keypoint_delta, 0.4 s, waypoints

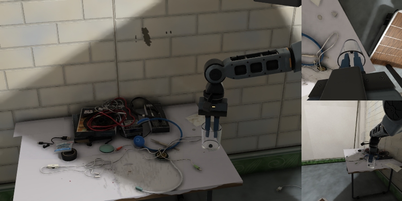R 194 797 1275, -2 99 -11, 99 0 -17, 16. Camera 1275, -1 46 89, 100 2 0

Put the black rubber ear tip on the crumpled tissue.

R501537499499501501499501501
